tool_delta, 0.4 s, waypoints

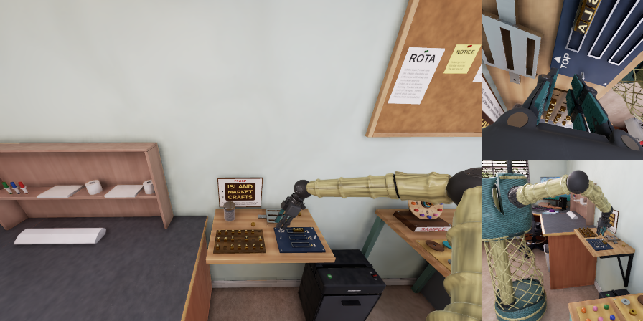R 211 653 639, -37 93 -1, 1 -1 -100, 27. Base. Camera 729, 0 41 91, 100 0 0

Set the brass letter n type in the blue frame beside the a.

R361503566500500500500 B500500500
